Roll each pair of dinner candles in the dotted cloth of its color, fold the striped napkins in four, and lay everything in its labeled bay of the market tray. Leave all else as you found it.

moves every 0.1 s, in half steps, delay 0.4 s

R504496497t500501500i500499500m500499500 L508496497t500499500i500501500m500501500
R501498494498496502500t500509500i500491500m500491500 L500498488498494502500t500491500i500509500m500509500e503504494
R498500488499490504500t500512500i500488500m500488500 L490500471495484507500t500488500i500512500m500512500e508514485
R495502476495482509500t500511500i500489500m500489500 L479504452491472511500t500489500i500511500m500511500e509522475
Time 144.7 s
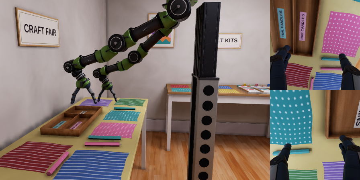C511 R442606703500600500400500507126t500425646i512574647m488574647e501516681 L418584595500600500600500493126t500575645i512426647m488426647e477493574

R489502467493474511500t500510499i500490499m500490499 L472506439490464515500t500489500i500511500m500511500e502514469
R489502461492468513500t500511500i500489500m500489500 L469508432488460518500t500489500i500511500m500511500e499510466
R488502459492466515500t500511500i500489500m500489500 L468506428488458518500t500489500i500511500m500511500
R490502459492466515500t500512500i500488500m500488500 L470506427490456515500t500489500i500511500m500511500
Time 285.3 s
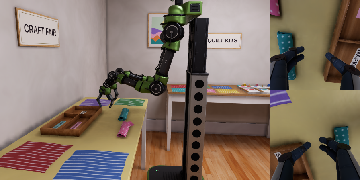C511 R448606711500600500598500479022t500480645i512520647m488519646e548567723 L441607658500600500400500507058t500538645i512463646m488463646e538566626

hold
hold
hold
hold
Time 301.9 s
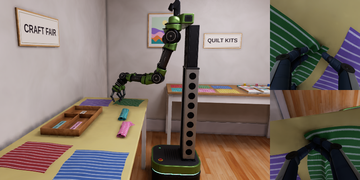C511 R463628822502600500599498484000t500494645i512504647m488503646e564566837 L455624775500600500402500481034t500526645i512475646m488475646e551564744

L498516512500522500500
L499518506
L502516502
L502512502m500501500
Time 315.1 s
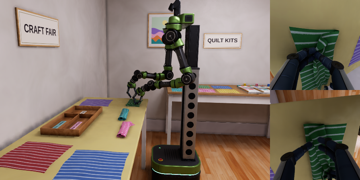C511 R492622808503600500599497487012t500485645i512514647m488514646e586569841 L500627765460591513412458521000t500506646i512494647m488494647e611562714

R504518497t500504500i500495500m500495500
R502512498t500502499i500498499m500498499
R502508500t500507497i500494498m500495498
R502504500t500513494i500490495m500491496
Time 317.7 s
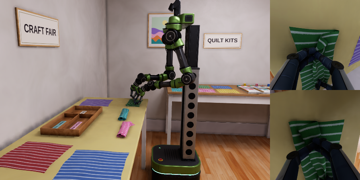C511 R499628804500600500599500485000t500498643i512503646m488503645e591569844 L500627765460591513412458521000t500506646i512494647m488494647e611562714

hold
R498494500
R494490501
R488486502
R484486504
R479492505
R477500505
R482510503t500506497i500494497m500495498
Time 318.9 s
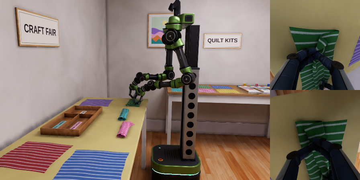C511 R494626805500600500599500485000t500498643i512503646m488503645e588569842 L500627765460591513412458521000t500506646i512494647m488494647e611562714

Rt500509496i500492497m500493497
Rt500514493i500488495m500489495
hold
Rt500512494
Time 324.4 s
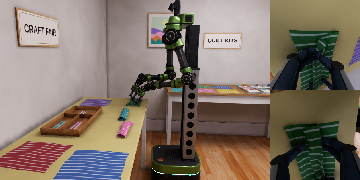C511 R502629804503600500598497481042t500468644i512527645m488527645e592569844 L500627765460591513412458521000t500506646i512494647m488494647e611562714

R508502499
R506502499
R506502499
Rt500500501
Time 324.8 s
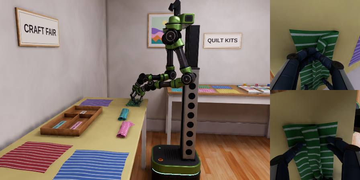C511 R504628804502600500598498481066t500457646i512540647m488540647e594569845 L501627765460591513412458521000t500506646i512494647m488494647e611562714

Rt500501500
Rt500503500
hold
Rt500504500
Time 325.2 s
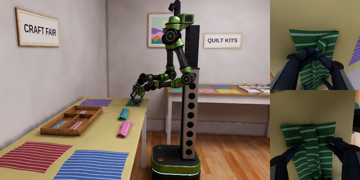C511 R505629804502600500598499481070t500454646i512541647m488541647e594569846 L500627765460591513412458521000t500506646i512494647m488494647e611562714

L500498500
Rt500504500 L500492500498498498500
Rt500504500 L498484500495498497500
L498474500491496495500
L496468501489494494500
L494462501489494492500
Rt500502500 L492462501488494490500
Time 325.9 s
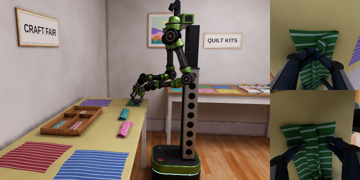C511 R505629804501600500598499481067t500456646i512541647m488541647e594569846 L500627765460591512411458521000t500506646i512494647m488494647e611562714

L490462501492494487500
L488462500496496486500
L486462498498496486500
Rt500501500 L484462498500496486500
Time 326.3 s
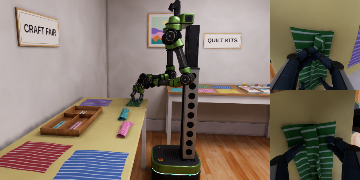C511 R505629804501600500598499481065t500458645i512541647m488541647e594569846 L500622764463593506409463520000t500506646i512494647m488494647e609563713

L486466498500496486500
L488470498500496488500
L492478497499498490500
L494484499
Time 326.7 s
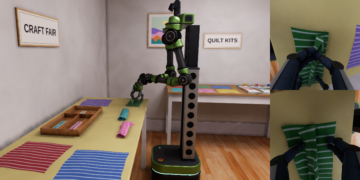C511 R505629804501600500598499481065t500459645i512541647m488541647e594569846 L498615764471596502406471519000t500506646i512494647m488494647e605564716

hold
Rt500499500
hold
hold
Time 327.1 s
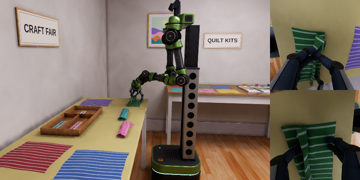C511 R505629804502600500598499482065t500459645i512541647m488541647e594569846 L495610764478598501404478517000t500506646i512494647m488494647e601566720

R502498502t500505500i500495500m500495499
R501494504500500500500
R499490504500500502500i500495500m500495500
R497486505501500504500t500505500i500495500m500495500
R495484507t500505500i500495500m500495500 L502498500
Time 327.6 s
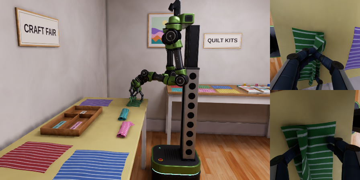C511 R505629804502600500598498482064t500459645i512540647m488540647e594569846 L495609764479598501404479517000t500506646i512494647m488494647e600566721

R491486507t500505500i500495500m500495500
R489486508t500505500i500495500m500495500
R487488508t500505500i500495500m500495500
R489490508t500505500i500495500m500495500
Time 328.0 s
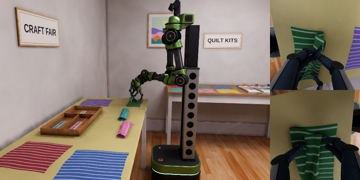C511 R504627804500600500598500482051t500465645i512534647m488534646e595569846 L495609764479598501404479517000t500506646i512494647m488494647e600566721

R491492507t500505500i500495500m500495500
R493494505t500505500i500495500m500495500
R496494503t500505500i500495500m500495500
Rt500505500i500495500m500495500
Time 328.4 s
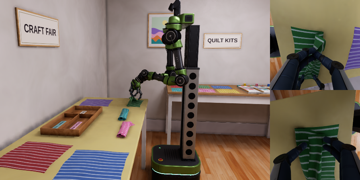C511 R502625806500600500598500482040t500471645i512529647m488528646e594569845 L495609764479598501404479517000t500506646i512494647m488494647e600566721

R500498500t500505500i500495500m500495500
Rt500505500i500495500m500495500
Rt500505500i500495500m500495500
Rt500505500i500495500m500495500
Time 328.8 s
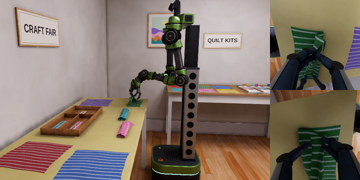C511 R501624807500600500598500482030t500476645i512524647m488523646e593569845 L495609764479598501404479517000t500506646i512494647m488494647e600566721

Rt500505500i500495500m500495500
Rt500505500i500495500m500495500
Rt500505500i500495500m500495500
Rt500505500i500495500m500495500
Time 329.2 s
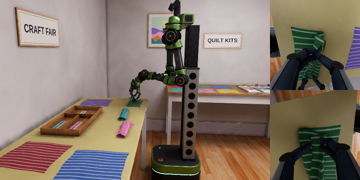C511 R501624806500600500598500482018t500482645i512518647m488517646e593569845 L495609764479598501404479517000t500506646i512494647m488494647e600566721

Rt500505500i500495500m500495500
Rt500505500i500494500m500495500
Rt500505500i500494500m500495500
Rt500501500i500499500m500499500
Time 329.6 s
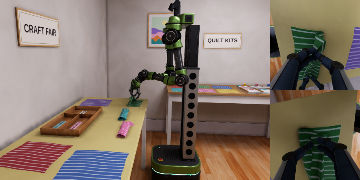C511 R501624806500600500598500482006t500489645i512512647m488511647e593569845 L495609764479598501404479517000t500506646i512494647m488494647e600566721

Rt500506497i500494498m500495498
Rt500512494i500490495m500490496
Rt500515492i500487494m500487494
Rt500511495i500491496m500491496
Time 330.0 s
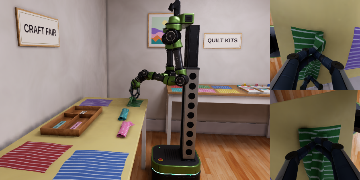C511 R501624806500600500598500482000t500494645i512506647m488507647e593569845 L495609764479598501404479517000t500506646i512494647m488494647e600566721

Rt500504499i500497499m500497499
Rt500499501i500501500m500500501
hold
Ri500499500m500499500
Rm500499499
Rt500501500m500498499
Ri500498499
hold
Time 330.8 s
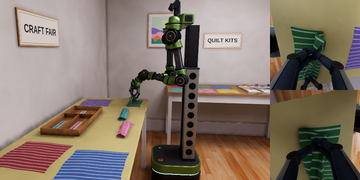C511 R501624806500600500598500482000t500496645i512504646m488504646e593569845 L495609764479598501404479517000t500506646i512494647m488494647e600566721

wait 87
R502498500500500498500t500497500i500503500m500503500
Rt500480503i500519503m500519503
R504496497499500494500t500467502i500536501m500536501
R503496495499500492500t500465501i500539500m500538500
R503496495499500490500t500471498
R505496495499500490500i500515498m500515498
R505496495499500490500
R503496495499500490500
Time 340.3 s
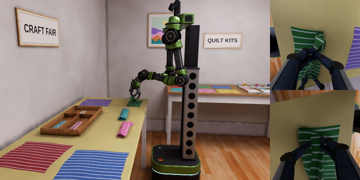C511 R501624806502600500598498482036t500474648i512527649m488527649e593569845 L495609764479598501404479517000t500506646i512494647m488494647e600566721

R503496495499500490500
R503496495501500490500
R505496495501500490500
R505496493501500490500
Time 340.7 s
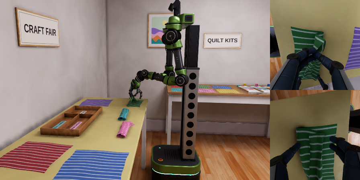C511 R501623805508600499598492482079t500451646i512547647m488547647e591569843 L495609764479598501404479517000t500506646i512494647m488494647e600566721

R503494495499500490500
R503496495499500490500
R503496495499500492500
R503496495501500492500
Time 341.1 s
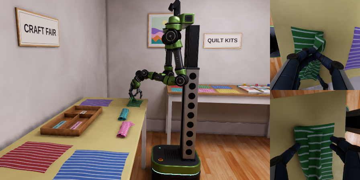C511 R502623804514599499597486482080t500451646i512548647m488548647e588569842 L495609764479598501404479517000t500506646i512494647m488494647e600566721

R503494495499500490500
R505496495499500490500
R505496495499500490500
R505496495501500490500
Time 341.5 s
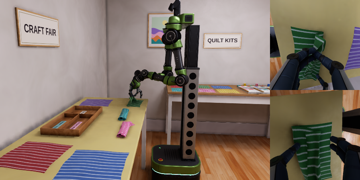C511 R502622804520598499596480482080t500451646i512548647m488548647e585569840 L495609764479598501404479517000t500506646i512494647m488494647e600566721

R503496495501500492500
R503496495499500492500
R504498497499500494500
hold
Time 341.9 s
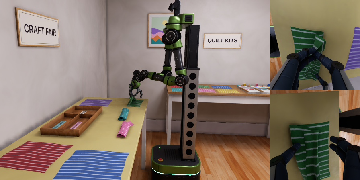C511 R503622803526597498595474482080t500451646i512548647m488548647e583569839 L495609764479598501404479517000t500506646i512494647m488494647e600566721

R502498500
hold
hold
R504502497
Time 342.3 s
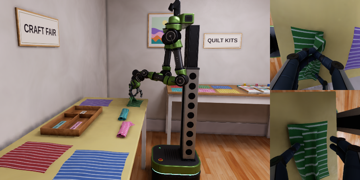C511 R503621802530595498594470482080t500451646i512548647m488548647e580569838 L495609764479598501404479517000t500506646i512494647m488494647e600566721

R504506497
R506512497
R508516497
R509516495
R507516495
R506512497
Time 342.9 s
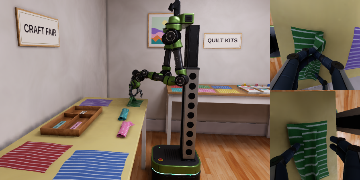C511 R504622802531595498594470482080t500451646i512548647m488548647e580569838 L495609764479598501404479517000t500506646i512494647m488494647e600566721

R506508497
hold
R504502499
hold
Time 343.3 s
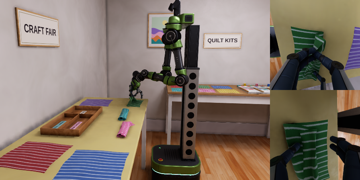C511 R505625801531595498594470482080t500451646i512548647m488548647e581569838 L495609764479598501404479517000t500506646i512494647m488494647e600566721

R502502500500500498500
hold
hold
L502496500
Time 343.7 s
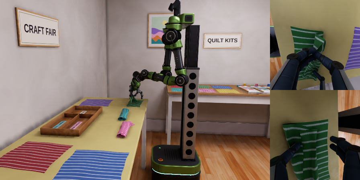C511 R505625800530595498594470482080t500451645i512548647m488548647e581569838 L495609764479598501404479517000t500506646i512494647m488494647e600566721

L500492500
L500486500
Rt500499500 L498482500
L498480500
L498480500
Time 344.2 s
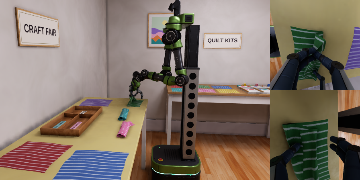C511 R505625800530595498594470482079t500451645i512548647m488548647e581569838 L495609764479598501404479517000t500506646i512494647m488494647e600566721

L500480502
L500482502
Rt500499501 L500486502
L500490500
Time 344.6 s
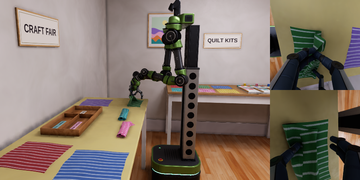C511 R505625800530595498594470482079t500451645i512548647m488548647e581569838 L494606764479598501404479517000t500506646i512494647m488494647e599567721

hold
Rt500498500
hold
hold
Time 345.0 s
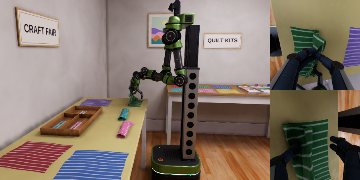C511 R505625800530595498594470482079t500451646i512548647m488548647e581569838 L494604764479598501404479517000t500506646i512494647m488494647e598567721

hold
hold
R510496503
R519488505
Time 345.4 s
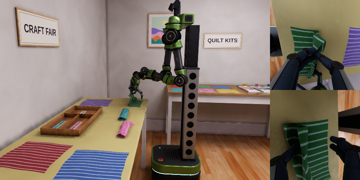C511 R505625800530595498594470482079t500451646i512548647m488548647e581569838 L494603764479598501404479517000t500506646i512494647m488494647e598567722

R530480510500500502500 L502500500
R536474511501500508500 L504502501
R542474510500500514500t500501500 L508506501
R548480509501500518500 L512510500
R552486509501500522500 L518514497500500502500
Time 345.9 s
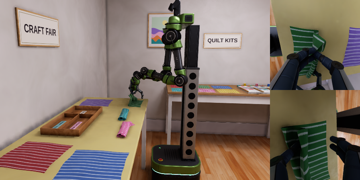C511 R506624801530595498594470482081t500450646i512548647m488548647e582569839 L494603764479598501404479517000t500506646i512494647m488494647e598567722

R555490506501500522500 L524518497501500504500
R555496504501500522500 L530522496501500508500
R555500504501500522500 L532524495501500510500
R551502503501500520500 L532524495501500508500
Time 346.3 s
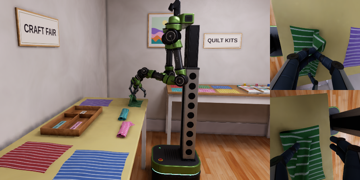C511 R514620803520598499596480481080t500450646i512548647m488548647e593569845 L495605764479598501404479517000t500506646i512494647m488494647e600566721

R547504501500500516500 L528522496501500508500
R538504500502500512500 L521518495501500506500
R530506500501500510500 L516514496501500506500
L510508497
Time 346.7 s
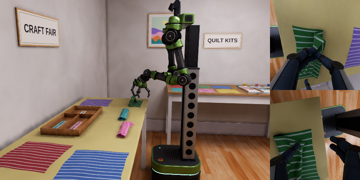C511 R522620803509600499598491481080t500450646i512548647m488548647e601568852 L499608763475597502405475517000t500506646i512494647m488494647e604565717

hold
R502500500
hold
hold
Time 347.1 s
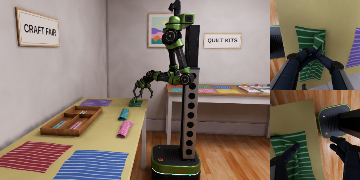C511 R528620804501600500598499481080t500450646i512548647m488548647e606566860 L503611762471596502406471517000t500506646i512494647m488494647e609563713

hold
R492498497499500496500
R479496495499500492500
R462494491498500488500
R452494489500500484500
R443492486499500480500
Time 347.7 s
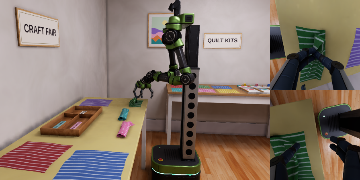C511 R529621803500600500598500481080t500450646i512548647m488548647e607565861 L503612762471596502406471517000t500506646i512494647m488494647e609562713

R441492484499500478500
R441492484499500478500
R441496486499500478500
R443504486499500476500
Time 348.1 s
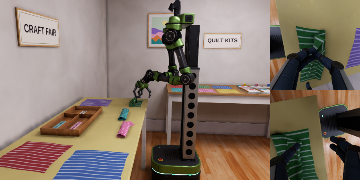C511 R523620802508600499598492481080t500450646i512548647m488548647e603567855 L503612762471596502406471517000t500506646i512494647m488494647e609562713

R447512485499500476500
R458522488499500480500
R473528492498500486500
R485528496499500492500
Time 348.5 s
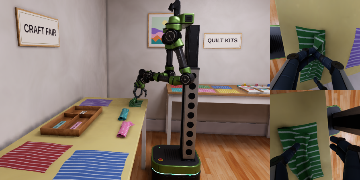C511 R512619799522598499596478481080t500450646i512548647m488548647e591569844 L503612762471596502406471517000t500506646i512494647m488494647e609562713

R496520499
R500510500
R502504500
hold
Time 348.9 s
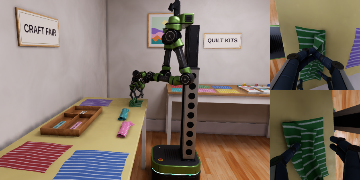C511 R506623797534594498592467481080t500450646i512548647m488548647e579569837 L503612762471596502406471517000t500506646i512494647m488494647e609562713

hold
Rt500499500 L498492500
L492486501500500498500
L486476500499498496500
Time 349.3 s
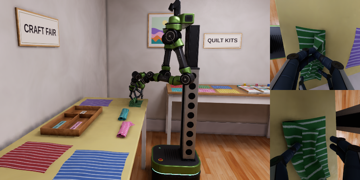C511 R505625797534594498592467481079t500451646i512548647m488548647e578569836 L503612762471596502406471517000t500506646i512494647m488494647e609562713

L480468499499498492500
L477464497499498492500
Rt500498500 L475464498499498492500
L471470498501498492500
L466476501501498492500
